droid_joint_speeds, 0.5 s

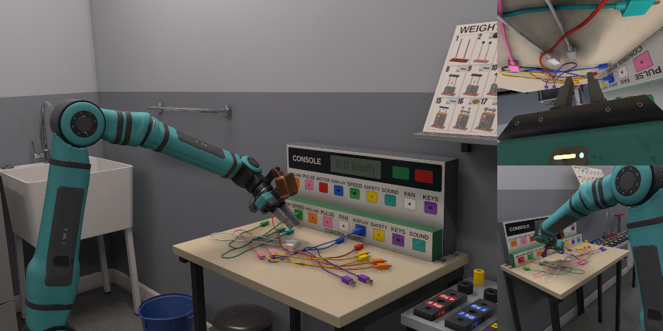R joints -10 8 108 -56 55 96, 787 -21 67, 42 -61 -67, 82 57 0, 27. Camera 67 -1405 531, 38 91 -18, 92 -39 -4

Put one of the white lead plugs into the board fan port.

[-0.02, 0.00, 0.01, 0.01, 0.04, 0.03, 0.76]
